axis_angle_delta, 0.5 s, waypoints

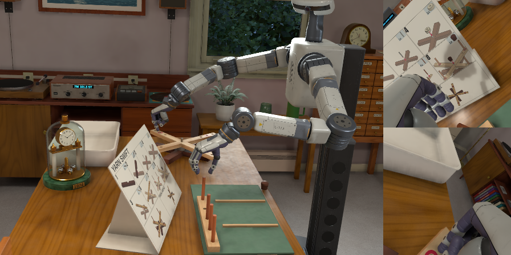R 715 -82 74, 0 0 -100, 90 -43 0, 0, tips 21 44 81, 17 48 124, 7 44 75, -10 40 66, -23 38 60. L 491 546 141, 6 4 -100, -100 0 -6, 29, tips 15 -25 124, 21 -69 126, 4 -69 125, -12 -69 122, -27 -71 110. Base. Camera 509 1983 747, 2 -95 -30, -100 -4 5

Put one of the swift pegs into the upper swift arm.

right position: 0.0 0.0 0.0; thumb: 0.0 0.0 0.0; index: 0.0 0.0 0.0; middle: 0.0 0.0 0.0; ring: 0.0 0.0 0.0; little: 0.0 0.0 0.1
left position: -0.1 -0.1 -4.7; rotation: -0.50 0.77 0.39 0.1; gripper: 2.0; thumb: 0.1 -0.5 0.0; index: 0.0 0.6 0.0; middle: 0.0 0.4 0.0; ring: 0.0 0.7 0.0; little: 0.0 0.7 0.0
base: 0.0 0.0 0.0
